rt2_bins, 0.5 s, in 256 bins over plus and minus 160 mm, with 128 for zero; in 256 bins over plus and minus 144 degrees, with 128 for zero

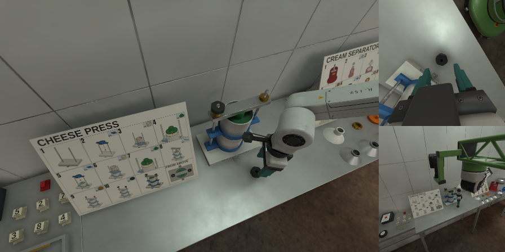R 634 -146 90, 0 0 -100, -86 52 0, 58. Base. Camera 508 169 669, 52 -20 -83, -36 -93 0

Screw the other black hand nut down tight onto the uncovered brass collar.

0 128 127 84 128 128 129 98 128 128 128
